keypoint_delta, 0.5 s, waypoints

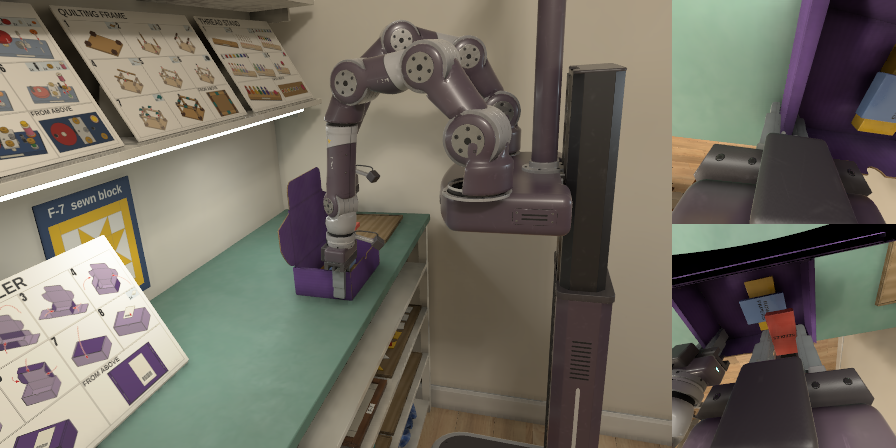R -1 420 1301, 1 100 2, 35 -2 94, 34. L -28 538 1128, -7 100 3, 36 0 93, 13. Base. Camera 561, -2 31 95, 100 8 0

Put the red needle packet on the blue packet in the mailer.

R476578474502500509494501489 L500501500494500488503500511 B500500500
